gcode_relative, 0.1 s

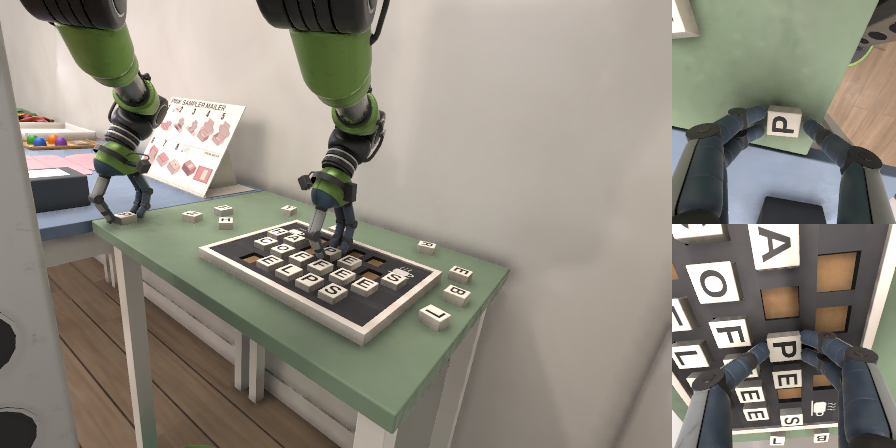R 355 -25 34, 3 -2 -100, 99 14 2, 32, tips 0 -24 145, 12 25 146, -12 25 147. L 128 388 22, 1 1 -100, -96 -30 -2, 41, tips 0 30 145, 12 -28 147, -12 -29 147. Base. Camera -89 -453 296, 69 65 -32, 71 -70 9

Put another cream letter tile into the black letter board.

T1 G91 G1 X0.0 Y0.0 Z1.0 A0.0 B0.0 C0.0 S33.4
T1 M100 (thumb) 0.0 -2.1 0.1
T1 M100 (index) 0.0 2.3 0.2
T1 M100 (middle) 0.0 2.3 0.2
T2 G91 G1 X0.0 Y0.0 Z0.0 A0.0 B0.0 C0.0 S35.2
